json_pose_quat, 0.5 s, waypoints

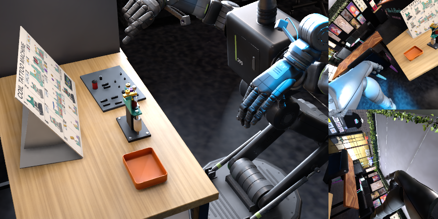R 569 74 1246, 83 25 -49, 18 72 67, 72, tips 15 -12 123, 16 106 124, 6 44 74, -10 40 66, -21 39 60. L 361 416 1162, 0 0 -100, -100 0 0, 96, tips 15 12 123, 21 -106 124, 4 -106 125, -13 -107 122, -28 -104 102. Base. Camera 916 1040 1798, -34 -71 -62, -90 43 0
{"right": {"position": [0.569, 0.074, 1.246], "rotation": [0.421, 0.253, 0.826, 0.277], "gripper": 0.072, "thumb": [0.015, -0.012, 0.123], "index": [0.016, 0.106, 0.124], "middle": [0.006, 0.044, 0.074], "ring": [-0.010, 0.040, 0.066], "little": [-0.021, 0.039, 0.060]}, "left": {"position": [0.361, 0.416, 1.162], "rotation": [0.001, 0.707, -0.707, 0.000], "gripper": 0.096, "thumb": [0.015, 0.012, 0.123], "index": [0.021, -0.106, 0.124], "middle": [0.004, -0.106, 0.125], "ring": [-0.013, -0.107, 0.122], "little": [-0.028, -0.104, 0.102]}, "base": [0.000, 0.000, 0.000]}

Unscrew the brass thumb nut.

{"right": {"position": [0.553, 0.024, 1.163], "rotation": [0.125, 0.537, 0.820, 0.153]}, "left": {"position": [0.362, 0.416, 1.162], "rotation": [0.001, 0.707, -0.707, 0.001]}}
